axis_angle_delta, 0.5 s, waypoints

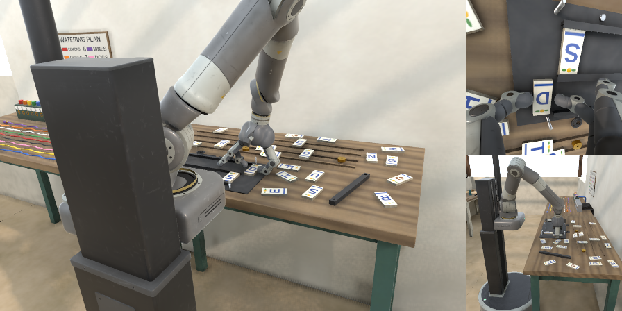R 465 -13 874, 0 21 -98, 0 98 21, 37, tips 0 -32 157, 30 105 172, 0 28 160, -30 101 173. Base. Camera -522 -505 1382, 80 46 -38, 47 -88 -6

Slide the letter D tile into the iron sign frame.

position: 0.6 4.8 0.0; gripper: 4.1; thumb: 0.0 -0.2 0.1; index: 0.0 1.9 -1.5; middle: 0.0 0.2 -0.1; ring: 0.0 2.3 -1.6
base: 0.0 0.0 0.0
